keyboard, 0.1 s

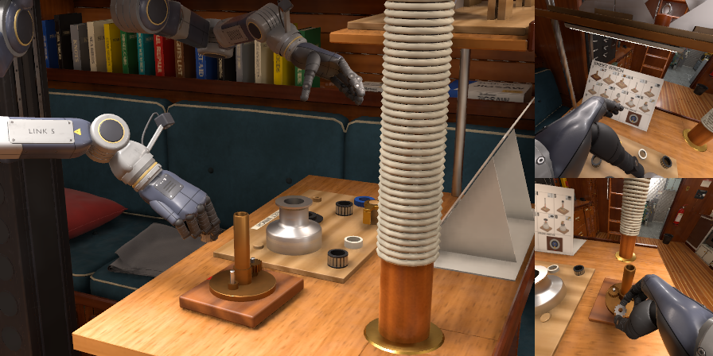R -112 469 1212, 32 88 36, 76 0 -65, 8, tips 15 30 124, 15 62 125, 7 45 63, -10 42 56, -22 42 51. L 131 285 1516, 10 71 -70, -99 0 -14, 96, tips 15 12 123, 21 -106 124, 4 -106 125, -13 -107 122, -28 -104 102. Base. Camera 1440, 0 29 96, 100 1 0

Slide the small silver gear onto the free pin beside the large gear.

R> d8 f2 s18 e2 x8
